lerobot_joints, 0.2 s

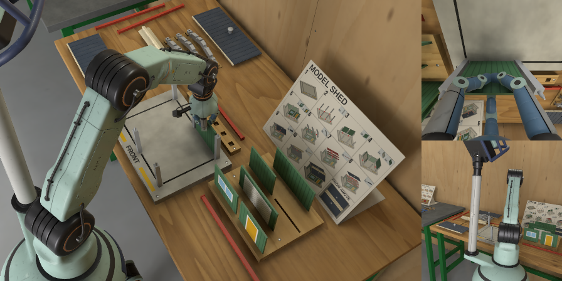R joints -23 28 97 -5 47 -35, 474 204 103, 4 0 -100, 48 88 2, 1, tips 0 -8 145, 5 1 145, -10 4 147. Torso joints 285. Base. Camera 59 -569 1218, 29 51 -81, 87 -49 0
{"j1.pos": -23.3, "j2.pos": 27.6, "j3.pos": 96.8, "j4.pos": -4.9, "j5.pos": 46.8, "j6.pos": -34.7, "grip.pos": 0, "thumb_x.pos": 0.0, "thumb_y.pos": -8.3, "thumb_z.pos": 144.6, "index_x.pos": 5.4, "index_y.pos": 0.8, "index_z.pos": 144.9, "middle_x.pos": -10.0, "middle_y.pos": 4.4, "middle_z.pos": 146.6, "t1.pos": 284.7, "forward.pos": 0.0, "left.pos": 0.0, "turn_left.pos": 0.0}

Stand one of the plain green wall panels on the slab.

{"j1.pos": -23.2, "j2.pos": 28.4, "j3.pos": 97.2, "j4.pos": -5.0, "j5.pos": 45.7, "j6.pos": -34.7, "grip.pos": 4, "thumb_x.pos": 0.0, "thumb_y.pos": 2.6, "thumb_z.pos": 138.6, "index_x.pos": -11.6, "index_y.pos": -7.2, "index_z.pos": 133.9, "middle_x.pos": 10.0, "middle_y.pos": -5.6, "middle_z.pos": 134.6, "t1.pos": 284.7, "forward.pos": 0.0, "left.pos": 0.1, "turn_left.pos": 0.0}
